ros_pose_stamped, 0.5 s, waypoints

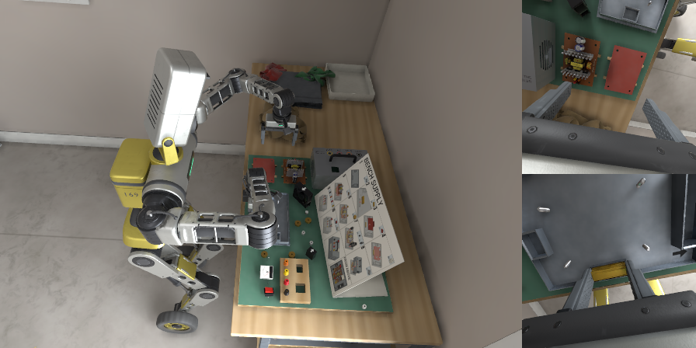R 324 24 858, 0 0 -100, 1 -100 0, 49. L 403 252 1019, 0 0 -100, -100 0 0, 110. Base. Camera 315 -740 1988, 2 64 -76, 100 3 5
right_pose: {position: {x: 0.3239, y: 0.0242, z: 0.8581}, orientation: {x: -1.000, y: -0.004, z: -0.001, w: 0.001}}
right_gripper: {position: 0.0488}
left_pose: {position: {x: 0.4033, y: 0.2519, z: 1.0186}, orientation: {x: 0.709, y: -0.706, z: -0.002, w: 0.000}}
left_gripper: {position: 0.1100}
base: {forward: 0.0000, left: 0.0000, turn_left: 0.000}

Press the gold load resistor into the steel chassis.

right_pose: {position: {x: 0.3242, y: 0.0240, z: 0.8557}, orientation: {x: -1.000, y: -0.004, z: 0.000, w: 0.001}}
right_gripper: {position: 0.0588}
left_pose: {position: {x: 0.4040, y: 0.2521, z: 1.0181}, orientation: {x: 0.709, y: -0.706, z: -0.002, w: 0.001}}
base: {forward: 0.0000, left: 0.0001, turn_left: 0.000}
